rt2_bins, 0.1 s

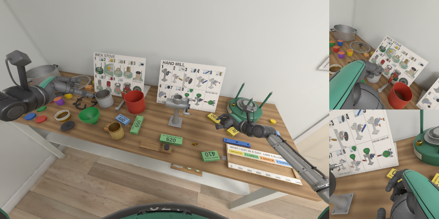R 503 -271 116, 25 76 -60, 87 -45 -20, 22, tips 16 21 106, 17 72 107, 6 44 74, -10 40 66, -22 39 59. L 468 301 367, 58 -58 -57, -71 -70 -1, 96, tips 15 12 123, 21 -106 124, 4 -106 125, -13 -107 122, -28 -104 102. Base. Head 0 46. Camera 81 0 649, 70 0 -72, 0 -100 0

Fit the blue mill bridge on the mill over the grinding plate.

0 124 124 125 116 133 126 201 128 128 128 128 128 128 128 128 128 128 128 128 128 128 128 128 128 128 128 128 128 0 128 128 128 128 128 128 128 128 128 128 128 128 128 128 128 128 128 128 128 128
